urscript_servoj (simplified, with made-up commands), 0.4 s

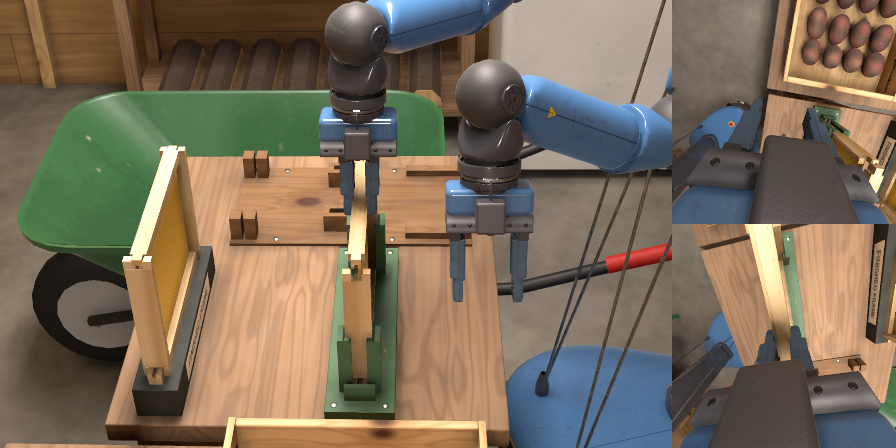R joints -34 44 58 6 -94 -37, 586 155 217, 5 17 -98, 95 -30 0, 19. L joints 12 12 110 -18 -112 52, 494 372 225, 10 32 -94, 95 -30 -1, 56. Torso joints 806. Base. Camera 868 1287 1052, -17 -78 -60, -97 24 -4
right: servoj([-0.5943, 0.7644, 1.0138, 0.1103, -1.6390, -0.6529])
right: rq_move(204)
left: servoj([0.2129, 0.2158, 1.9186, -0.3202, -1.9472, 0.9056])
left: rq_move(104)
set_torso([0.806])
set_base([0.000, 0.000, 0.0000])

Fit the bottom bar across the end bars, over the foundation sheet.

right: servoj([-0.5931, 0.7585, 0.9900, 0.1102, -1.6088, -0.6576])
right: rq_move(255)
left: servoj([0.2123, 0.2154, 1.9200, -0.3205, -1.9479, 0.9058])
set_base([0.000, 0.000, -0.0001])
